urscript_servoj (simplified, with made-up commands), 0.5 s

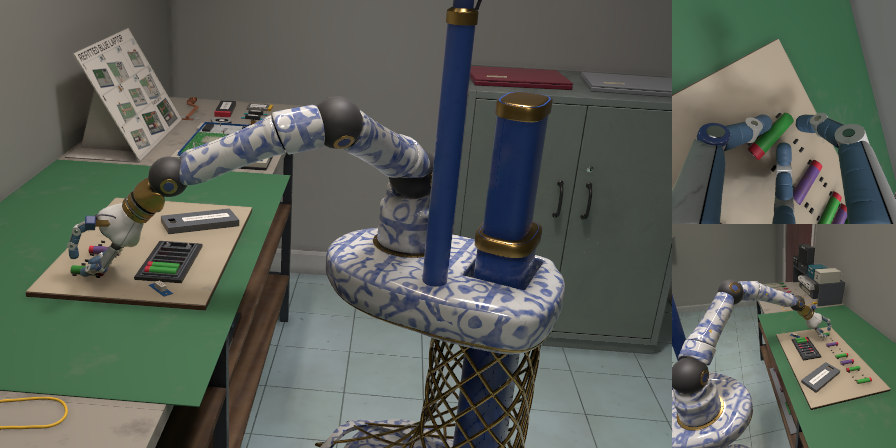R joints -85 56 -49 77 30 25 79, 524 531 40, 63 25 -74, 67 -66 34, 31, tips 0 -24 147, 20 12 146, -20 12 147. Torso joints 503. Base. Camera -513 1597 712, 40 -84 -37, -89 -45 5
servoj([-1.4748, 0.9785, -0.8634, 1.3415, 0.5153, 0.4367, 1.3753])
rq_move(199)
set_thumb([0.000, -0.024, 0.147])
set_index([0.020, 0.012, 0.146])
set_middle([-0.020, 0.012, 0.147])
set_torso([0.503])
set_base([0.000, 0.000, 0.0000])

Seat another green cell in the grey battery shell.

servoj([-1.4706, 0.9899, -0.8523, 1.3481, 0.5202, 0.4172, 1.3744])
rq_move(224)
set_thumb([0.000, -0.015, 0.146])
set_index([0.014, 0.008, 0.146])
set_middle([-0.014, 0.008, 0.147])
